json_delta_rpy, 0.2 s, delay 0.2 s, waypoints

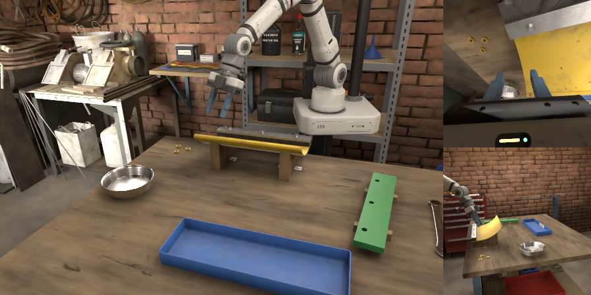R 512 -458 161, 31 -33 -89, 50 86 -14, 46. Base. Camera 1567 -335 529, -90 -9 -43, -8 100 -4

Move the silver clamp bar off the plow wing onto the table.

{"arm": {"position": {"x": 2.6, "y": 31.4, "z": 0.3}, "rotation": {"roll": 7.6, "pitch": -5.1, "yaw": -16.0}}}
